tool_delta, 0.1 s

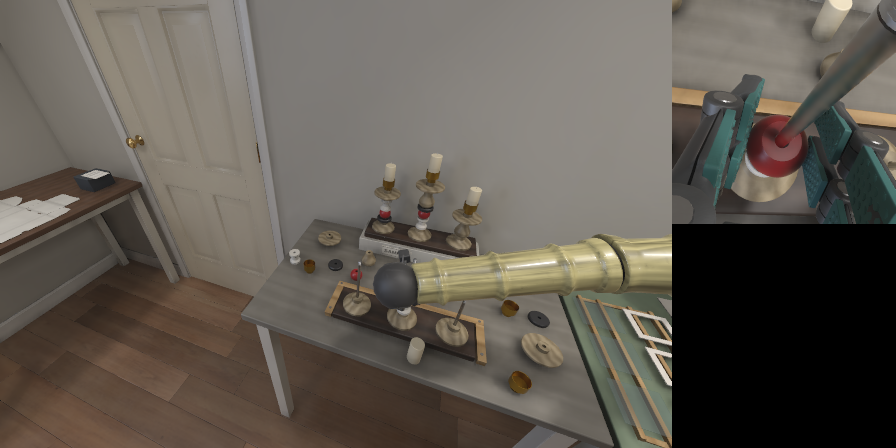R 192 556 487, 34 73 60, 87 0 -50, 39. Base. Camera 695, 0 58 82, 100 0 0

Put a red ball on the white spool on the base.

R498499502500499500491 B500500500
